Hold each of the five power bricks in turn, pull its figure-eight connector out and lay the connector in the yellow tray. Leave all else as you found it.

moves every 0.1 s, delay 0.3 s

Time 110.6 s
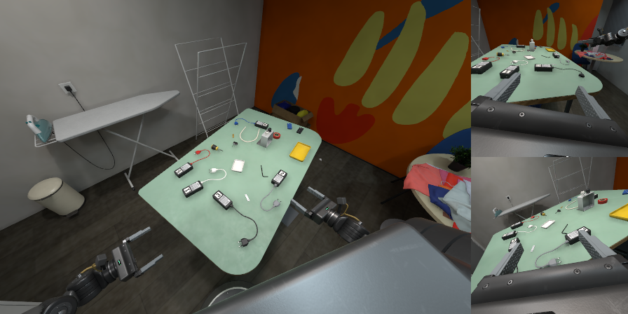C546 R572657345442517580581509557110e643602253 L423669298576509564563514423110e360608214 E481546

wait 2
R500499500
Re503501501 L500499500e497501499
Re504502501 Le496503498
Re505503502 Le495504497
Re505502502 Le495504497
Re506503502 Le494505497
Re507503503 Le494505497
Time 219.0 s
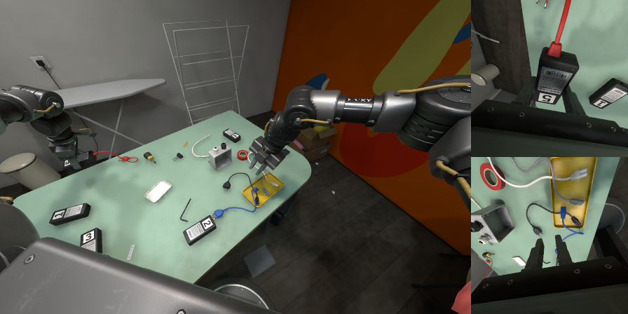C546 R518615349460591506571535439024e595537309 L332620367470595512543525413050e359544300 E514546

R506460513511494516500 L515445527519508499500
R506460512509493515500 L515446526518508499500
R506463511506491515500 L516446526518507499500
R505467509503488514500 L517448525518507499500
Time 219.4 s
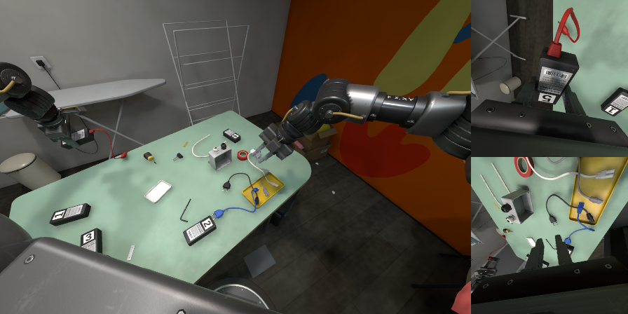C546 R520602353441580511566556451024e609538303 L337600377473589537536545418050e354543291 E514546

R504471507502486514509 L521450524517508499500
R503472506501486514500 L526456519515508499500
R504472505501486515500 L532461515514509499500
R504472505502487515500 L537470510512509498500
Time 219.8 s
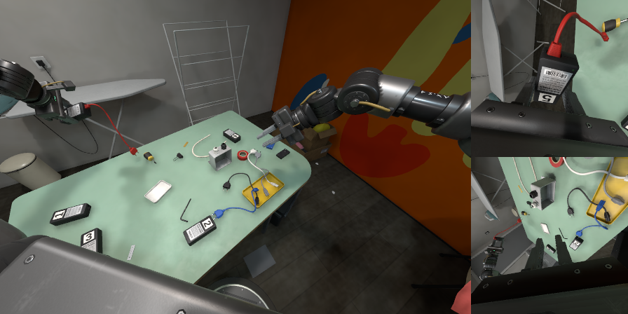C546 R522586358423563505558574467024e614539300 L345576388480575563527566430050e353542288 E514546

R504473505502488516500 L543476506511510498500
R504474505503490517500 L549482502509510498500
R504474505503491518500 L554488499507511499500e499500497
R505474505504491518500 L559493497506511499500e500498499
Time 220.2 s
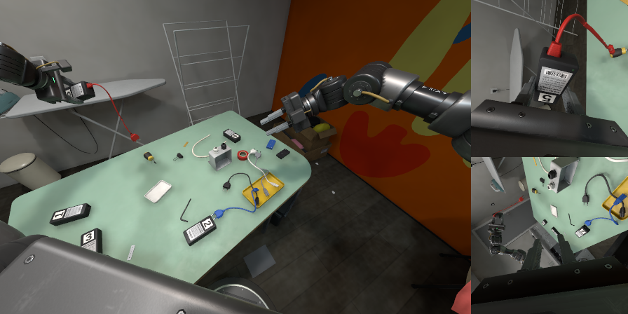C546 R524574360411545490546586479033e612541302 L360562394490563577520577440050e352542287 E514546

R505475504504492518500 L561495495506511499500e501497501
R505474505504493519500 L563497494506511499500
R505474505504493519500 L562497493506512499500
R504475505504494518500 L562497493506512499500
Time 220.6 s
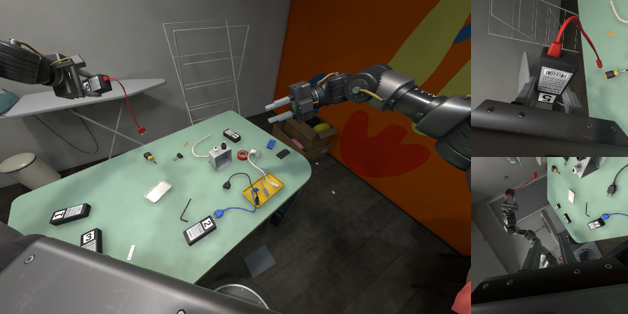C546 R525565362405525481528595487033e609546304 L380559393501556583513582445050e352542286 E514546

R504477504503495517500 L561497493506511499500
R503483503502496513500 L561497493506511499500
R503490502502498509500 L561497493506511499500e510488515
R502495501 L561496493506510499500e512485517
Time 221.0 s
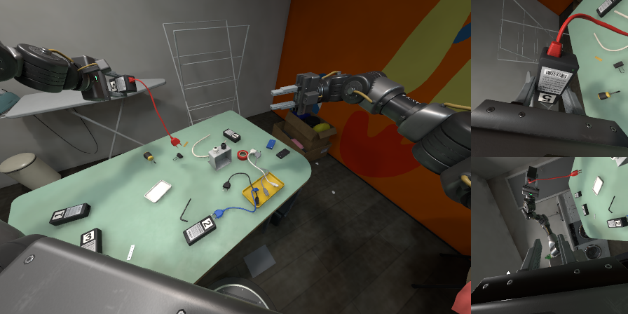C546 R527554364404502473503600494033e604552307 L405557391515548586505587451050e354540290 E514546

R501498500 L561496493507510499500e515485520
L562496493507510499500
L562497493507511499500
L561496493508510499500
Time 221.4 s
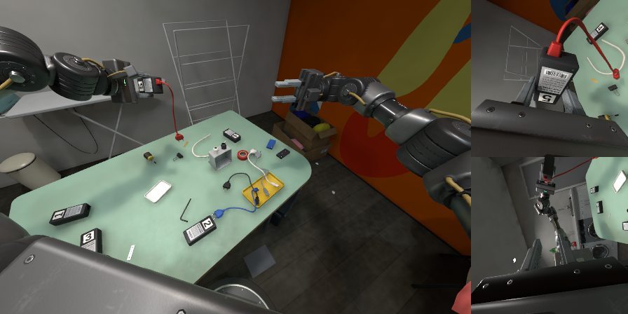C546 R528550365405492470493600496033e602554308 L431556389528540587499591458050e359534297 E514546

L560496493508510499500e525492528
L561496493508510499500e527491528
L560496492508510499500e531493529
L560496492508509499500e532496529
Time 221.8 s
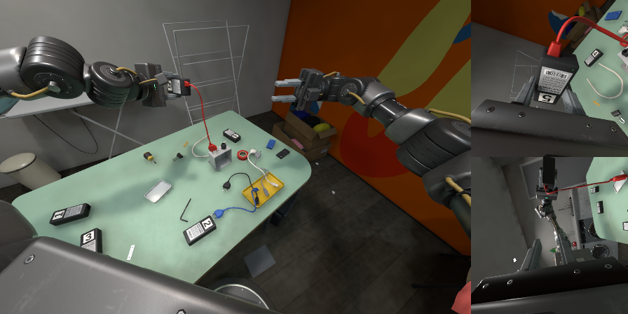C546 R528550365405492470493600496033e602555308 L457555386541530586495595469050e369530309 E514546

L559496492508509499500e535501530
L557496493508509499500e534505528
L553496493508508498500e532508525
L545496494507507498500e529509521
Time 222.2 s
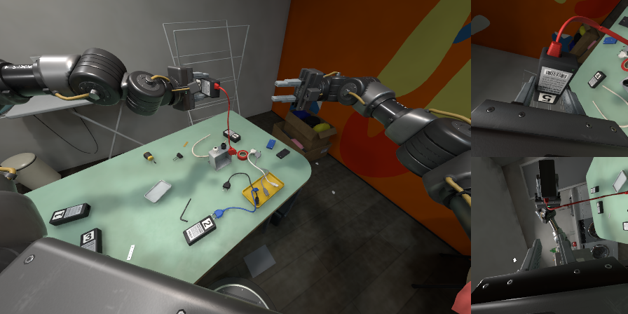C546 R528550365405492470493600496033e602554308 L482553384553521582492598481050e382527321 E514546

L536497495506505499500e524509517
L527497496505504500500e518507512
L519498497503503499500e512506508
L511499498502502499500
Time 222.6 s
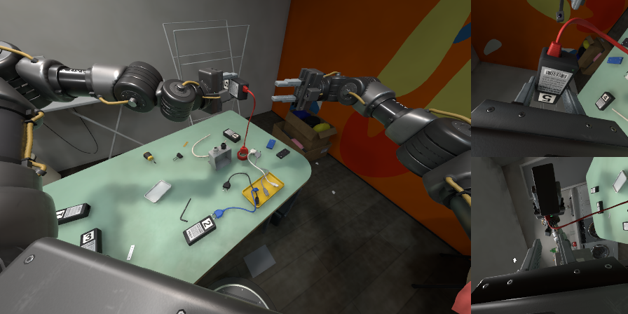C546 R528550365405492470493600496033e602554308 L503552381562512578492599491050e395530331 E514546

L505499499
hold
hold
hold
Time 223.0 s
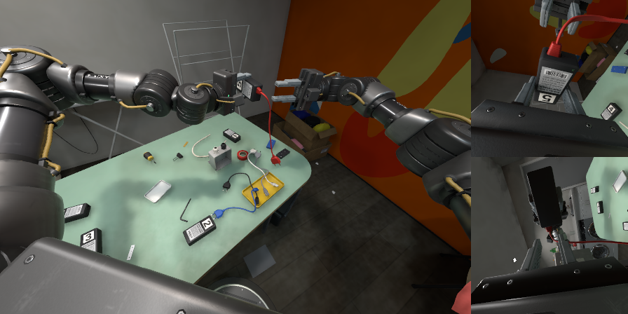C546 R528550365405492470493600496033e602554308 L510552381564508576492600496050e399532333 E514546

hold
hold
R499499499 L499499499
hold
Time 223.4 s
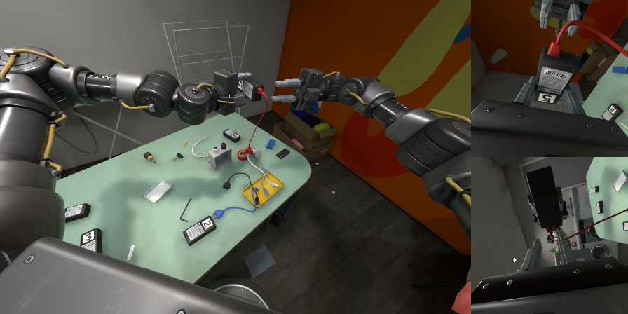C546 R528550365405492470493600496033e602554308 L510552381565508576492600496050e399532333 E514546

hold
hold
hold
hold
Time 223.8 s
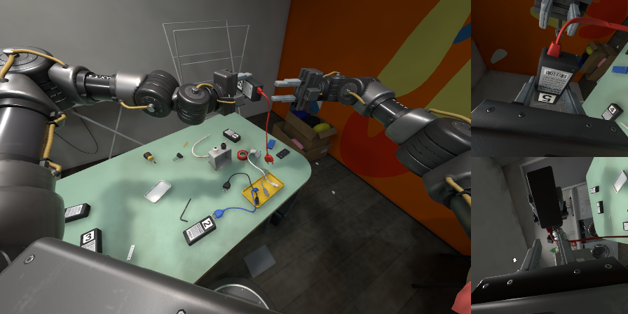C546 R528550365405492470493600496033e602554308 L510552381564508576492600496050e398532333 E514546

hold
hold
R494499498
R487498496
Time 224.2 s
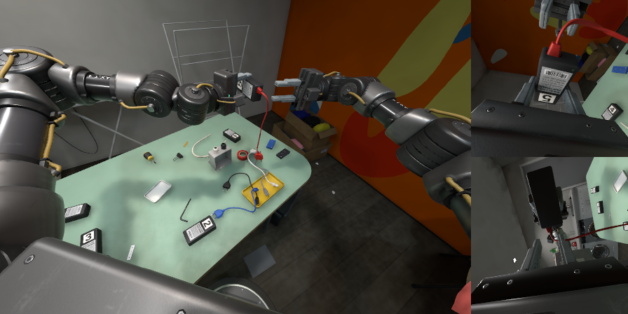C546 R528550365405492470493600496033e602554308 L510552381564508576492600496050e398532333 E514546

R479498494
R476498494
R477498494
R482498495
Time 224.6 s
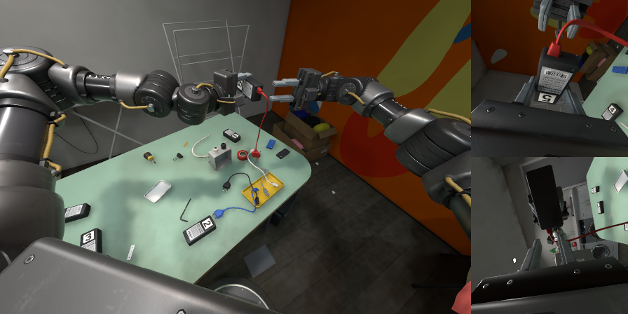C546 R524550364405492470493600496033e602555308 L510552381564508576492600496050e398532333 E514546

R487498496
R491499497
R496499498
hold
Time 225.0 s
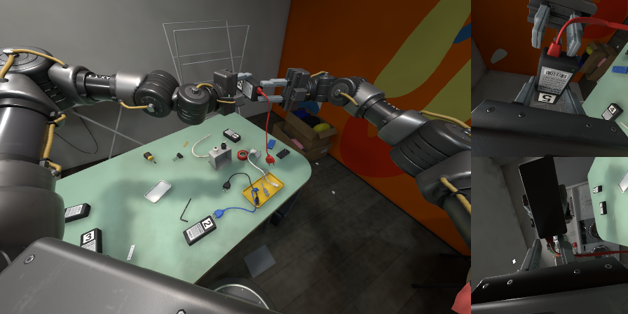C546 R515549362405492470493600496033e600556308 L510552381564508576492600496050e398532333 E514546

hold
R500500499500500500474
hold
hold
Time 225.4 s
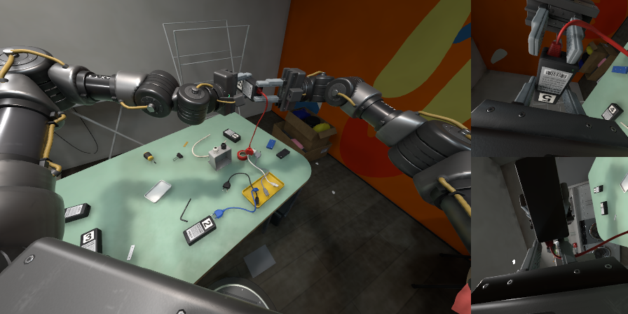C546 R514549361405492470493600496033e600557309 L510552381564508576492600496050e398532333 E514546

hold
hold
hold
hold
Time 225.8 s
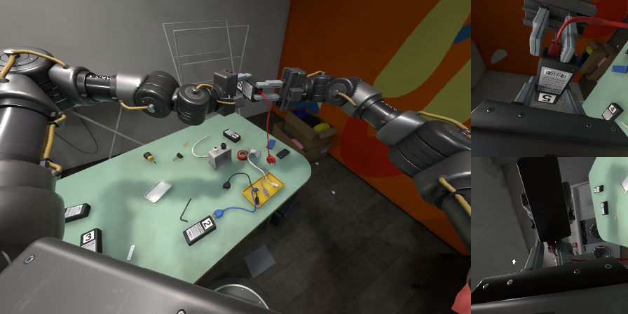C546 R514548361405492470492600496023e600557308 L510552381564508576492600497050e398532333 E514546

hold
hold
hold
hold
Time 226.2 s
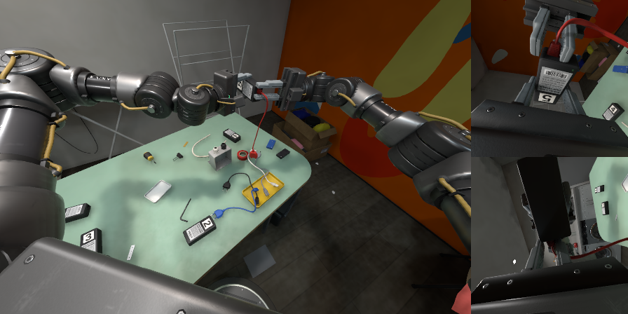C546 R514548361405491470492600496022e600557308 L510552381564507576492600497050e398532333 E514546

hold
hold
hold
hold
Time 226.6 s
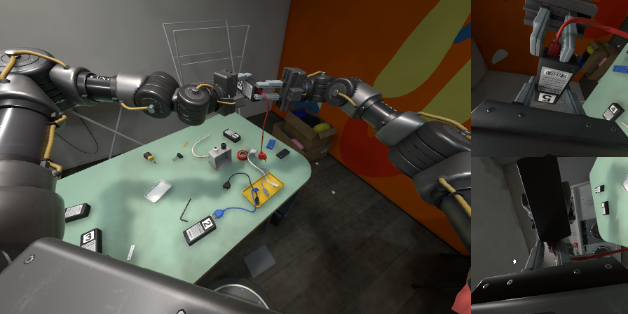C546 R514548361405491470492600496022e600557308 L510552381564507576492600497050e398532333 E514546

hold
hold
hold
hold
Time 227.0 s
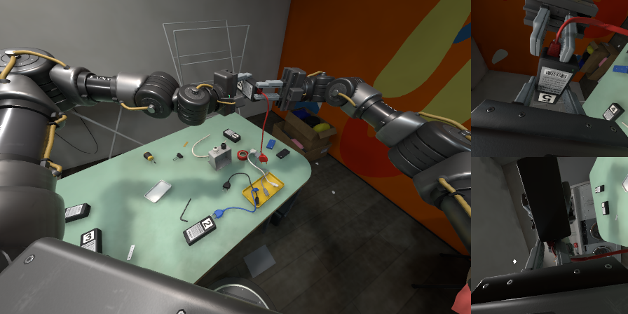C546 R514548361405491470492600496022e600557308 L510552381564507576492600497050e398532333 E514546

hold
hold
hold
hold
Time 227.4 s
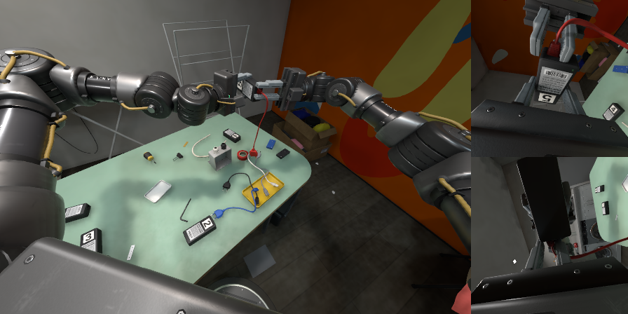C546 R514548361405491470492600496022e600557308 L510552381564507576492600497050e398533333 E514546

hold
hold
hold
hold
